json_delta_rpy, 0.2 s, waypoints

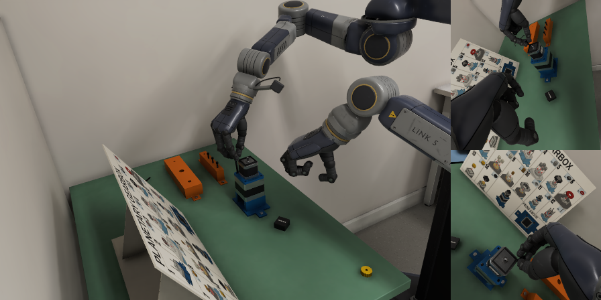R 505 -272 155, -4 3 -100, 96 26 -3, 0, tips 15 38 124, 24 52 125, 6 53 125, -10 40 63, -22 40 57. L 437 -56 170, 0 0 -100, -57 82 0, 27, tips 16 -18 107, 16 -76 108, 6 -44 74, -10 -40 66, -22 -39 60. Base. Camera 845 470 607, -34 -81 -47, -90 43 -9

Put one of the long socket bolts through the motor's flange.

{"right": {"position": {"x": -0.4, "y": -1.3, "z": -1.3}, "thumb": {"thumb_x": 0.3, "thumb_y": 1.7, "thumb_z": -0.5}, "index": {"index_x": -0.5, "index_y": -1.7, "index_z": -0.3}, "middle": {"middle_x": 0.0, "middle_y": -0.6, "middle_z": -0.3}, "ring": {"ring_x": 0.0, "ring_y": 0.0, "ring_z": -0.2}, "little": {"little_x": 0.2, "little_y": 0.0, "little_z": 0.0}}, "left": {"position": {"x": -0.4, "y": -0.4, "z": 0.2}, "thumb": {"thumb_x": 0.0, "thumb_y": 0.1, "thumb_z": 0.0}, "middle": {"middle_x": 0.0, "middle_y": 0.0, "middle_z": 0.1}, "ring": {"ring_x": -0.1, "ring_y": 0.0, "ring_z": -0.2}, "little": {"little_x": 0.2, "little_y": 0.0, "little_z": 0.1}}, "base": {"forward": -0.1, "left": 0.1, "turn_left": 0.0}}
